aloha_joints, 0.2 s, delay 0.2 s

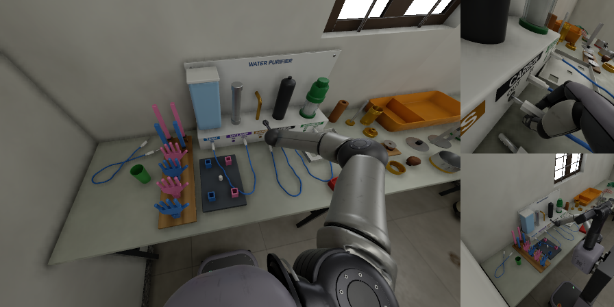R joints 94 49 53 81 48 66 -26, 594 -362 24, 46 0 -89, -1 -100 0, 0, tips 15 32 103, 14 42 103, 5 38 53, -8 36 48. Torso joints 810. Base. Head -11 53. Camera 125 -17 624, 59 -11 -80, -19 -98 0
[1.648, 0.862, 0.922, 1.422, 0.844, 1.147, -0.457, 0.00, 0.015, 0.032, 0.103, 0.014, 0.042, 0.103, 0.005, 0.038, 0.053, -0.008, 0.036, 0.048, 0.810, 0.000, 0.000, 0.000, -0.193, 0.924]

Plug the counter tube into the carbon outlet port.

[1.659, 0.875, 0.920, 1.442, 0.836, 1.146, -0.455, 0.00, 0.013, 0.034, 0.102, 0.015, 0.040, 0.103, 0.005, 0.037, 0.054, -0.009, 0.036, 0.048, 0.810, 0.000, 0.000, 0.000, -0.193, 0.924]
